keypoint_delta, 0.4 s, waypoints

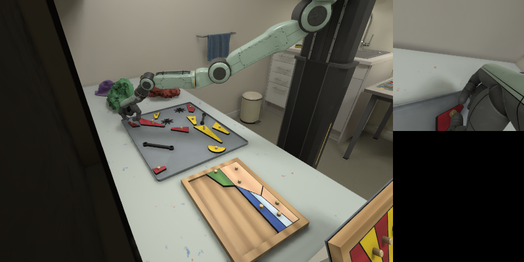R -368 535 982, -3 100 1, -96 -3 29, 9, tips 22 36 129, 23 77 130, 8 52 89, -13 48 80. Base. Camera 566, -1 53 85, 100 2 0

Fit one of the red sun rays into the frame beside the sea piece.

R500518500503501499494500501t500499500i501501500m500500500r500500499 B500500501
